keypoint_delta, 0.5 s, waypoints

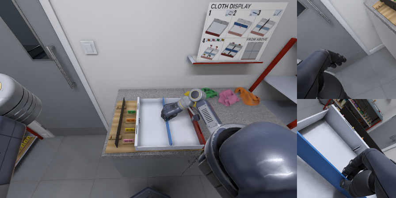R 117 569 399, -8 99 13, -99 -7 -12, 0, tips 15 40 124, 21 53 125, 4 52 125, -13 51 121, -27 49 109. L -487 382 38, 1 100 0, 11 0 -99, 96, tips 15 12 123, 21 -106 124, 4 -106 125, -13 -107 122, -28 -104 102. Base. Head -26 44. Camera 645, 0 70 71, 100 0 0

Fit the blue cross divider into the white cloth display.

R500509499t505531484i498477488m501490494r501497498l500500500 L500500500 B500500500
